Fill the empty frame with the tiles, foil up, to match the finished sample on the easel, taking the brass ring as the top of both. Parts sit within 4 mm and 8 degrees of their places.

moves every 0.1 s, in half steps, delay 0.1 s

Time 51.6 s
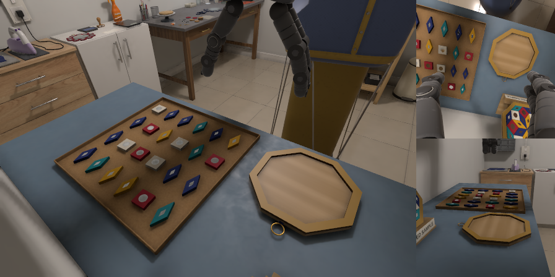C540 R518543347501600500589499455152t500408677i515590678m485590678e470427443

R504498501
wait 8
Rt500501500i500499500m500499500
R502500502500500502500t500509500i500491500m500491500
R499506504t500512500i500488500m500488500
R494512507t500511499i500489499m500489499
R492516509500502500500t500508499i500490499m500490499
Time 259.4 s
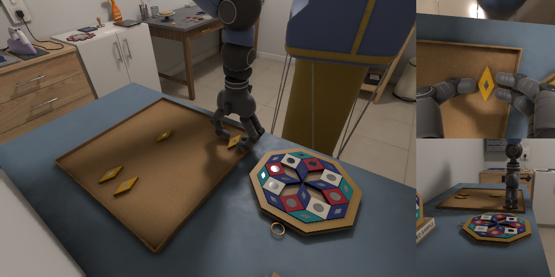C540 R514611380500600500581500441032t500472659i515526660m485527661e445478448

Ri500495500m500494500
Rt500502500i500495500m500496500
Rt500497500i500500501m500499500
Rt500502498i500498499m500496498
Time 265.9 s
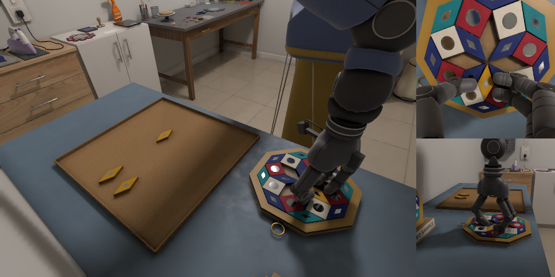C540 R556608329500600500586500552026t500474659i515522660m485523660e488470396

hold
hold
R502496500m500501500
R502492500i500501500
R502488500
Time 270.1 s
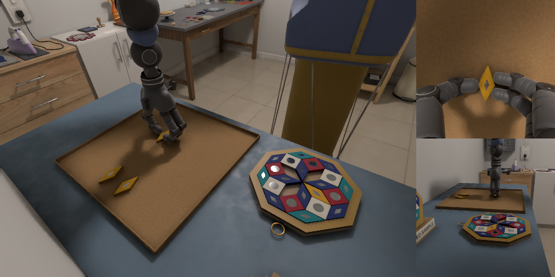C540 R458611391500600500582500443023t500476659i515522661m485522660e433482487

Rt500500499i500499499m500498499
Rt500504496i500496497m500495497
Rt500508494i500493496m500491495
R504494501t500507496i500494497m500493496
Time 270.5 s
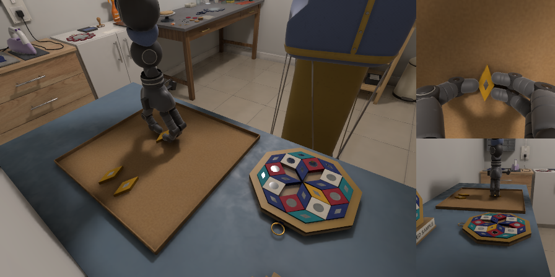C540 R458611391500600500582500443020t500477658i515519659m485520660e433482487

R504488501t500508497m500492497
R509482498500498500500t500505498i500496499m500494498
R518476492500494500500
R534472485500488500500i500497499m500495498
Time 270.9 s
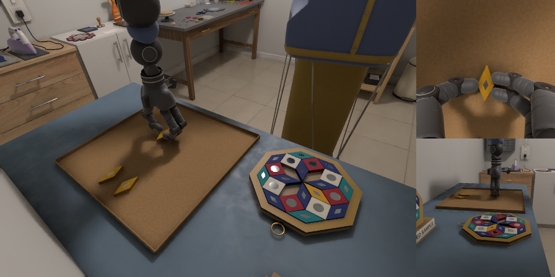C540 R459610390500600500582500443020t500477659i515519659m485520660e433482487

R550474476500482500500t500504498
R568476467500474500500e514482446
R584478459502470500500e517476430
R593480454500466500500i500498499m500496498e520482423
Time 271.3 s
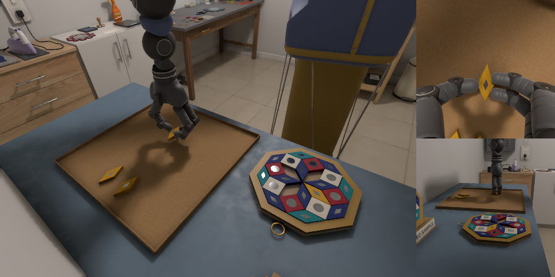C540 R471604384500600500590500456020t500477659i515519660m485520661e435479480

R596484453500466500500e523486419
R593488454500466500500e525488421
R595490455500466498500t500503499e527490422
R595492455500464498500e532490419
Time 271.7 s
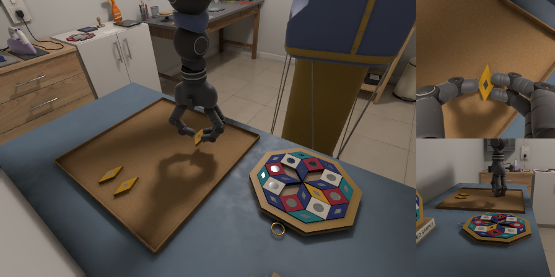C540 R490602375499600500598501480020t500477659i515519660m485520661e440474462

R594492452500464500500e534494417
R594492452500466500500e538494418
R596494453498466498500e541492421
R596496453498466498500
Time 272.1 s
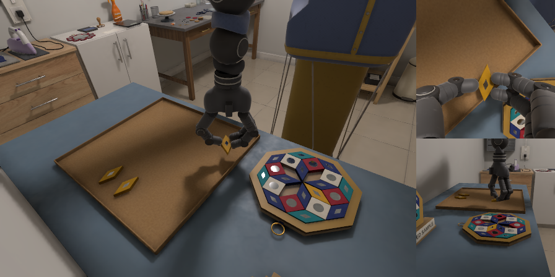C540 R510601365500600501600500506020t500477659i515518660m485520660e448471444

R595498455500464500500
R595500455500464500500
R593502454500466500500e556502420
R587504457498470500500e554498430
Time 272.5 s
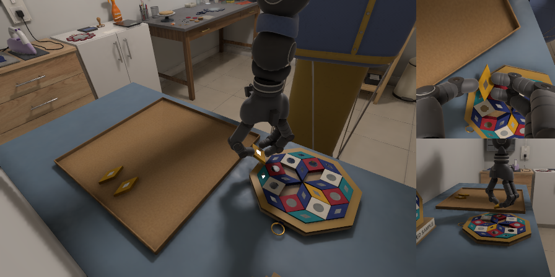C540 R530601355500600501595500531020t500477659i515518660m485520660e459470426

R577506463498472500500e550502439
R561510472498478498500t500504498e536510455
R541512480500484498500
R525512489500492500500t500505498i500497499m500495498
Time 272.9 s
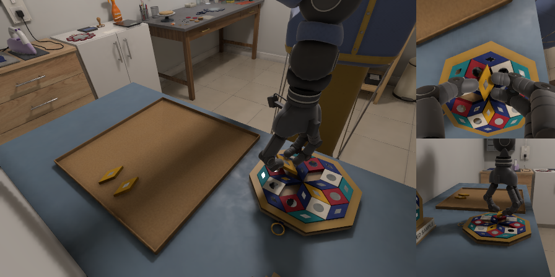C540 R543603348500600500588500547020t500477659i515518660m485520660e470470412

R513510497498496500500
R506506499
R504502501t500504498
Ri500498499
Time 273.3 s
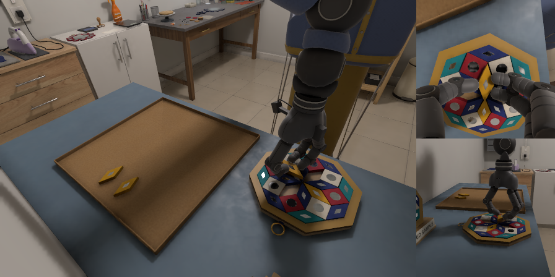C540 R546606346500600500586500551020t500477659i515518660m485520661e473471409

hold
Rt500503499
R502498500
hold
hold
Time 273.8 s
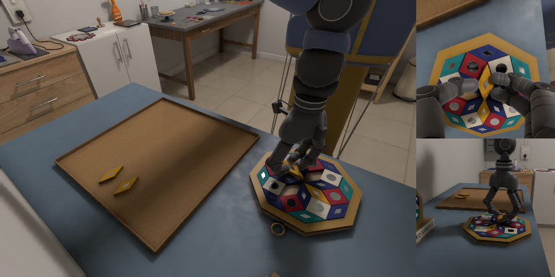C540 R547606346500600500586500551020t500477659i515518660m485520660e473472409

R504498501m500496498
R504498501500498502500
R504500501
R504502501
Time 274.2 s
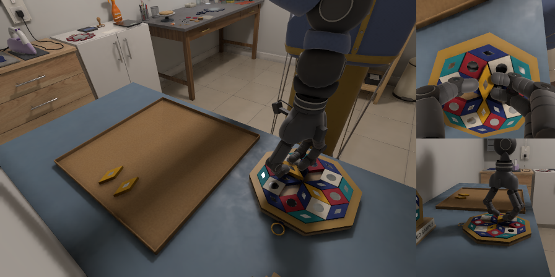C540 R547606346500600500586500551020t500476659i515518660m485520660e473472409

hold
R502502502
R502502502
R502504500
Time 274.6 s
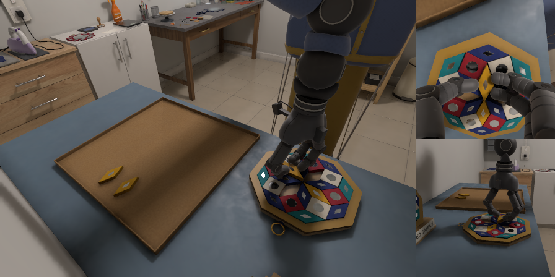C540 R547607346500600500586500551020t500476659i515518660m485520660e473472409

R504504501
R504504501
hold
R500498502
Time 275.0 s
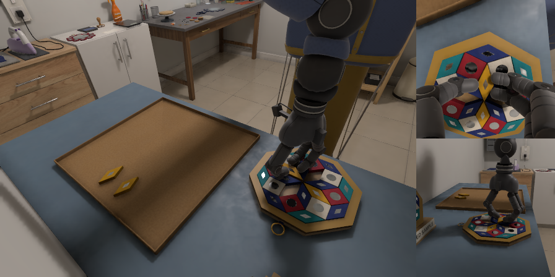C540 R547608346500600500586500551020t500476659i515518660m485520660e473473408

hold
R502498502
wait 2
Rt500503499i500499500m500497499
Rt500501500m500499500
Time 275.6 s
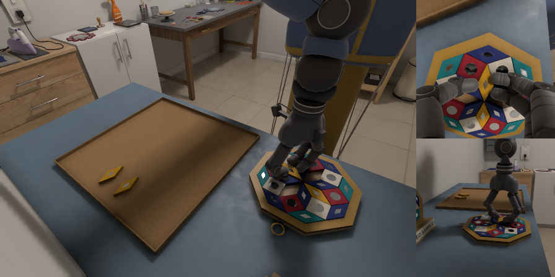C540 R547608347500600500586500551020t500476659i515518660m485520660e473473408

Rt500499500i500501500m500501500
Rt500497500i500502500m500502500
Rt500496500i500504500m500504500
Rt500496499i500507500m500506499
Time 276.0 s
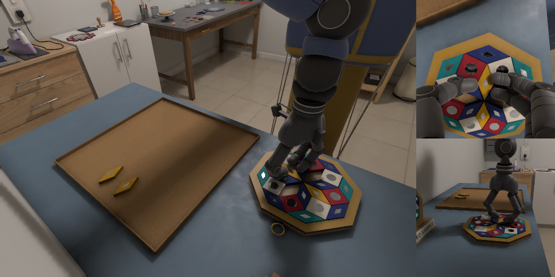C540 R547608347500600500586500551023t500475660i515519660m485521661e473473408

Ri500506500
Rm500503500
Ri500502500
hold
hold
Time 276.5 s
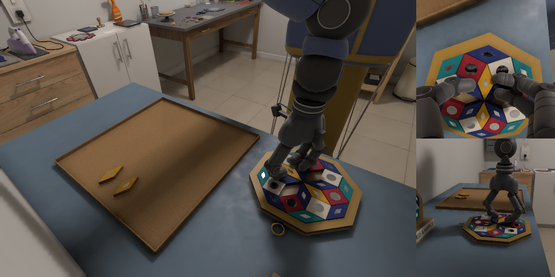C540 R547608347500600500586500551033t500471658i515526660m485526660e473473408

R502492500
R502486500t500501500
R494478501500504500500
R484474501500508500500
R459472500500514500500
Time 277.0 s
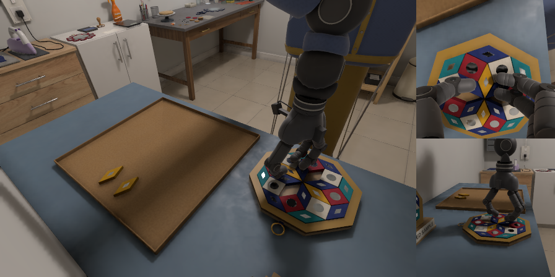C540 R546606347500600500586500551032t500472658i515526660m485526660e472472409

R435476498502522500500e467492540
R411484495502530500500e459498549
R397488495500534500500e456504554
R391490495500536500500e453508558
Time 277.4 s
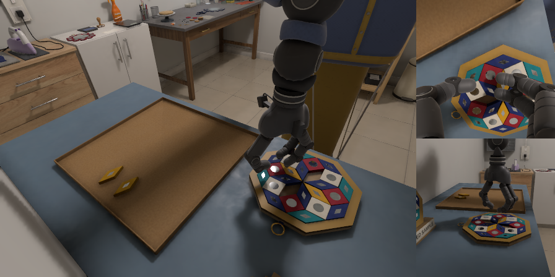C540 R533602346500600500593500537032t500472658i515526660m485526660e466470417

R389492495500538500500e458510554
R391498493500538502500e463514547
R391500493500538502500e466516544
R391500495500538502500e471516539
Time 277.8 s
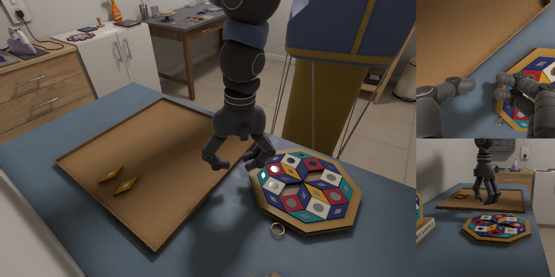C540 R512601345501600500599499514032t500472658i515526660m485526660e457471429

R391500495500538502500e474516537
R393502496500536502500e476518534
R391502495500538502500e480518528
R393504496500538502500
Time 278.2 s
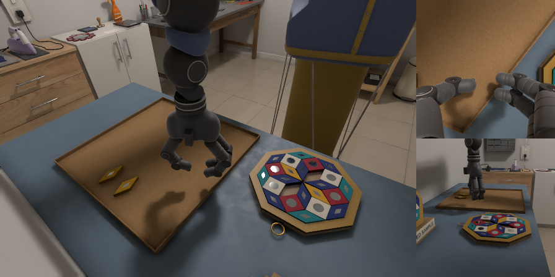C540 R489602343501600500599499486032t500472658i515526660m485526660e451474438

R389508495500538502500
R393512496500536502500
R395512496500536502500e492522507
R407512497500532502500
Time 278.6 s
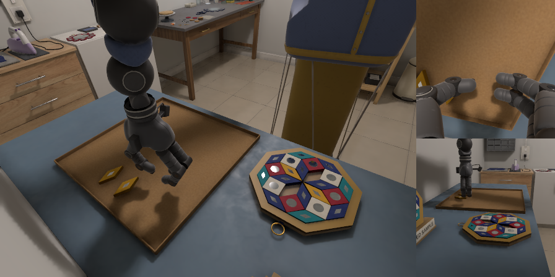C540 R465603342501600500592499460032t500472658i515526660m485526660e447479442

R423514496499526504500
R446516497499520504500
R466516497500514502500
R482512498
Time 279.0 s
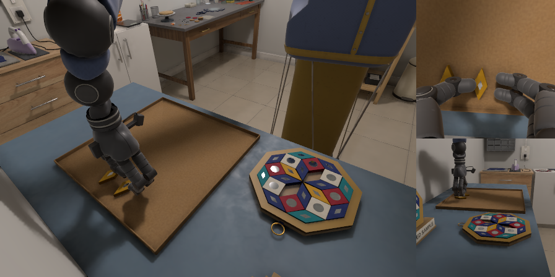C540 R445608341501600501580500440032t500472658i515526660m485526660e446482443

R494510501500502502500
R500506500
R502504500
hold
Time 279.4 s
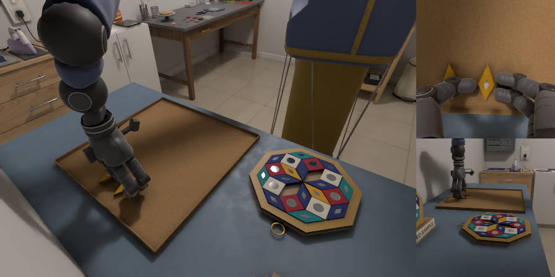C540 R442611341500600501578500437032t500472658i515526660m485526660e446484442

R504498501
hold
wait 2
Rt500505500i500495500m500495500
hold
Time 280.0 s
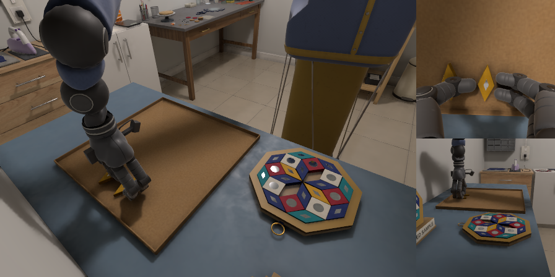C540 R442611341500600500578500437032t500472658i515526660m485526660e446485442

Ri500495500m500495500
Rt500503500i500496500m500496500
Ri500497500m500497500
Rt500499499i500499500m500498499
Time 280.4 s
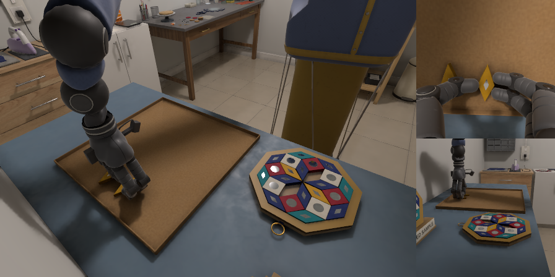C540 R442611341500600500578500437021t500477659i515521660m485521660e446485442

Rt500503497i500497498m500495497
Rt500507496i500494497m500492496
R502494500
R504488501t500509496i500494498m500492497
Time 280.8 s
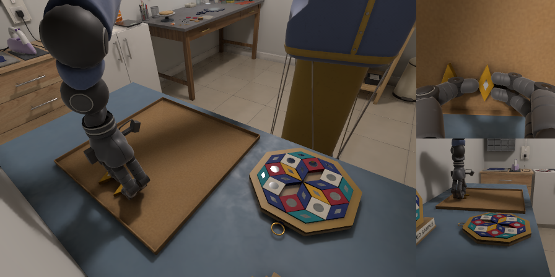C540 R442611341500600500578500437020t500477658i515519659m485520660e446485442

R512482501t500506497i500496499m500494498
R524476501498502500500t500506498
R542474503500504500500t500505498i500497499m500495498
R562474505500506500500e503490497
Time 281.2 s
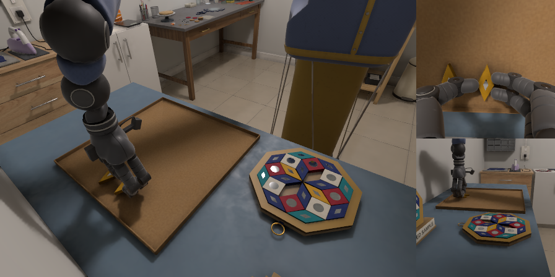C540 R443609340500600500578500437020t500477658i515518660m485520661e446483443

R583478503500508500500t500504498i500498499e506488491
R602478501500508500500m500496498
R612482501500508500500
R614484502500510500500
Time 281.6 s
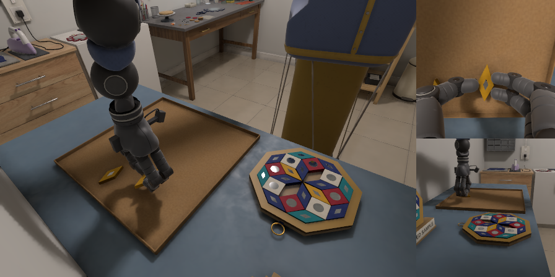C540 R460604341500600500574500433020t500477659i515518660m485520661e447480443

R612488503500510498500t500505498i500497499m500495498e514500474
R614488504500510498500e517500469
R616490502500510498500e520502463
R614492502500508498500e523506458
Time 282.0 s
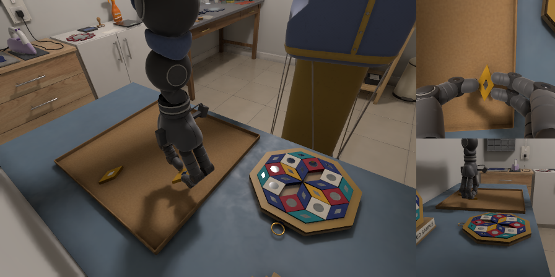C540 R483602341499600499569500428020t500477659i515518660m485520661e449479438

R612494503500508498500e525498458
R616494504500510498500e537478449
R614494504500510500500e542474446
R614496504500510500500i500498499m500496498e540490447
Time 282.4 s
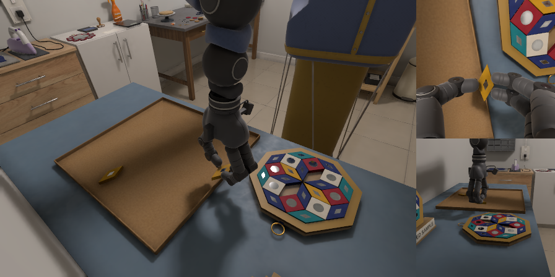C540 R504601342500600500565500424020t500477659i515518660m485520661e455477429

R616498502500510498500t500504498e538506447
R614498502500510498500e538512447
R614500502500508498500e543512444
R614504504500508498500e547514442
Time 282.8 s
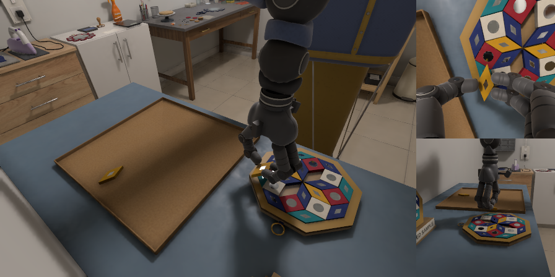C540 R531601342499600500558500419020t500477659i515518660m485520661e464475417

R608506502500508500500
R594508501500508500500
R575510504500506498500
R553512503500504498500
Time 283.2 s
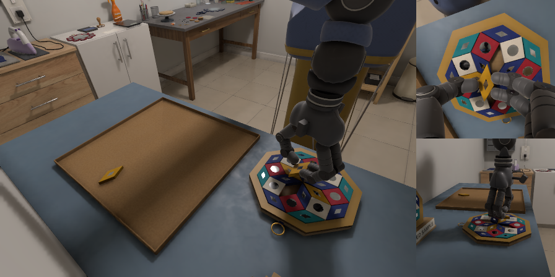C540 R551602343499600500554500416020t500477659i515518660m485520661e475477405

R532510503t500503498i500499499m500497499
R516510501498502500500
R508508502
hold
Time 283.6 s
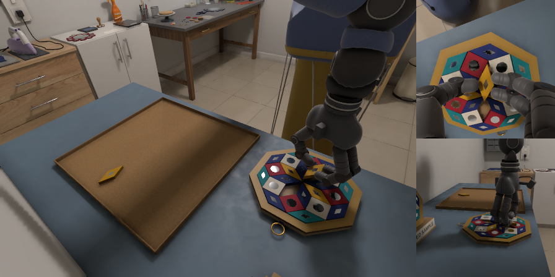C540 R560605343500600500551500414020t500477659i515519660m485520661e478481401

Ri500498499m500496498
hold
hold
R504498499
hold
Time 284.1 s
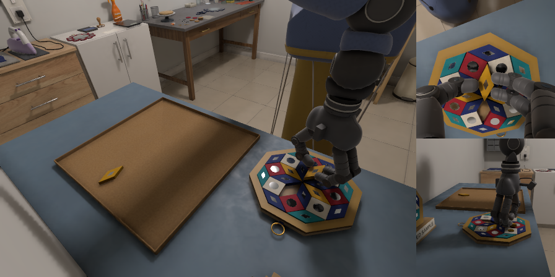C540 R561606343500600500551500414020t500477659i515519660m485520661e478481401

R502500500
R502502500
R502502500e505500497
R504502501
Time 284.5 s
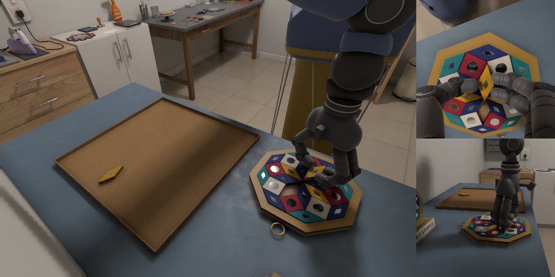C540 R561606343500600500551500414020t500477659i515519660m485520661e479482401

R504502501
R502504500
R502504500
R502504500
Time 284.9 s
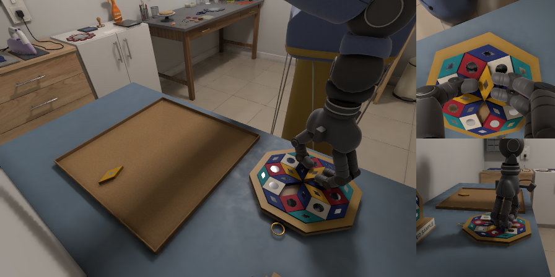C540 R561607343500600500551500414020t500477659i515519660m485520661e479481401

R503502503
R505500503
hold
hold
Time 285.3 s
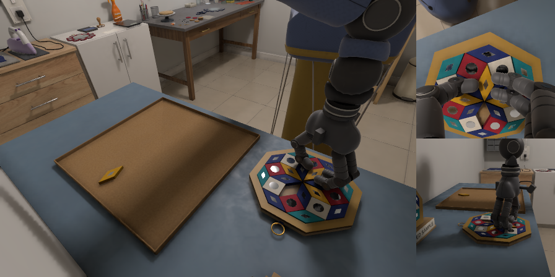C540 R561608343500600500551500414020t500477659i515519660m485520661e479482400

hold
Rt500502499i500499500m500498499
Rt500499500i500499500m500499500
Rt500498500i500502500m500502500
Rt500497500i500503500m500503500
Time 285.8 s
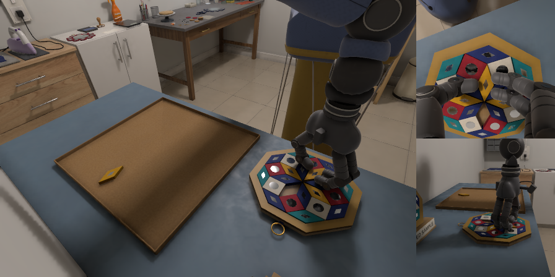C540 R561608343500600500551500414020t500477659i515518660m485520661e479482400

Rt500495500i500507500m500507500
Rt500497500i500506500
hold
Rm500501500
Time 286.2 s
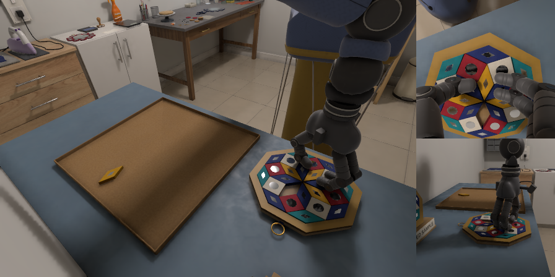C540 R561608343500600500551500414031t500472659i515525660m485526661e479482400

Ri500501500
hold
R502494500
R502490500
R498484502
R491478502502498500500
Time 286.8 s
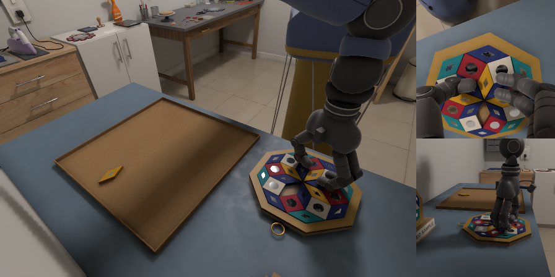C540 R561608343500600500551500414032t500472659i515526660m485527661e479482400

R475474503
R450476504500496500500m500500499
R425480507500494500500e455484548
R409484507500492500500e452484555
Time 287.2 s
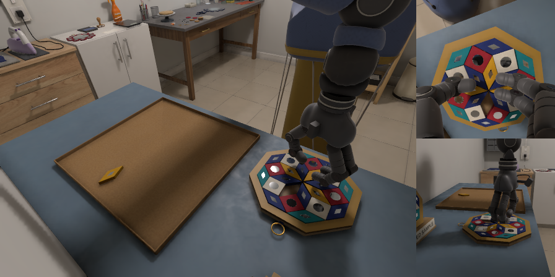C540 R555603343500600500552500415032t500472659i515526660m485527660e475479405

R401488506500492500500e449492559
R396492507500492502500e451496559
R396492507500492502500e455496558
R396496509500492502500e457498558
